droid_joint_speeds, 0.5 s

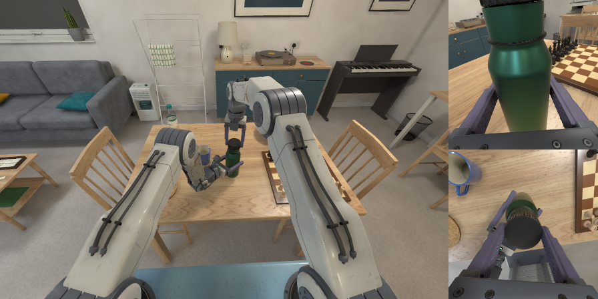R joints -11 56 56 0 67 -153, 847 -76 248, 1 0 -100, -28 -96 -1, 57. L joints -14 77 90 147 67 6, 865 -85 130, 69 -69 -20, -71 -71 -2, 69. Torso joints 765. Camera 244 -4 763, 74 -3 -67, -5 -100 0

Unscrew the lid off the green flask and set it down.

[0.17, -0.54, 1.18, -0.01, -0.65, 0.04, 0.41, 0.21, 0.07, -0.23, -0.35, -0.07, 0.57, 0.26, 0.000]
